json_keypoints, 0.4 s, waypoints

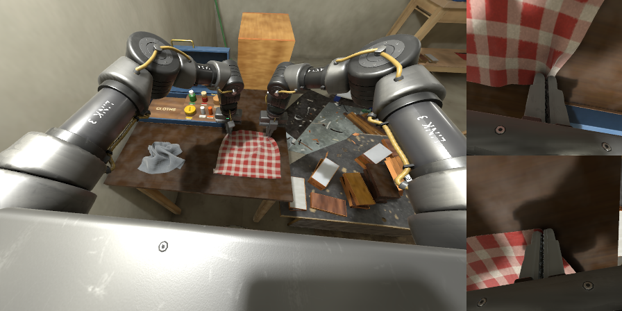R 611 -121 13, 1 0 -100, -1 -100 0, 2. L 612 67 13, 0 0 -100, 1 100 0, 2. Head 5 58. Camera 119 6 587, 53 5 -85, 9 -100 0
{"right": {"points": [610.5, -120.4, 133.4, 611.3, -109.8, 13.3, 611.1, -131.8, 13.4]}, "left": {"points": [612.4, 67.3, 133.2, 612.5, 78.3, 13.2, 612.3, 56.4, 13.2]}, "head": [0.086, 1.014]}

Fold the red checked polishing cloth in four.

{"right": {"points": [611.7, -124.8, 133.1, 611.2, -103.5, 13.2, 611.1, -144.5, 13.0]}, "left": {"points": [613.2, 69.0, 132.0, 612.2, 89.6, 12.1, 611.7, 48.7, 12.0]}}
